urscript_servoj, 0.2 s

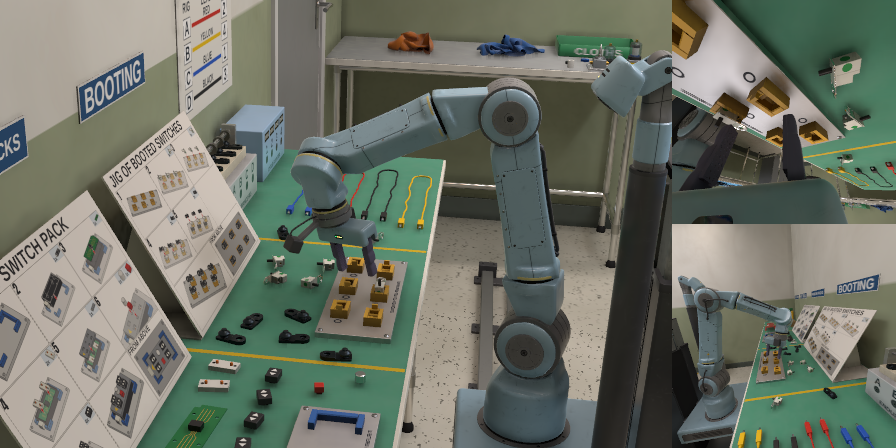R joints 15 6 17 111 -35 93 97, 400 -15 53, -23 -11 -97, 85 -51 -14, 56. Torso joints 235. Base. Camera 195 1543 730, 13 -92 -36, -99 -15 2
servoj([0.2684, 0.0963, 0.3049, 1.9346, -0.6102, 1.6144, 1.6915])
rq_move(57)
set_torso([0.235])
set_base([0.000, 0.000, 0.0000])

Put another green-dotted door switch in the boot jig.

servoj([0.2715, 0.0607, 0.3198, 1.9635, -0.5681, 1.4415, 1.4768])
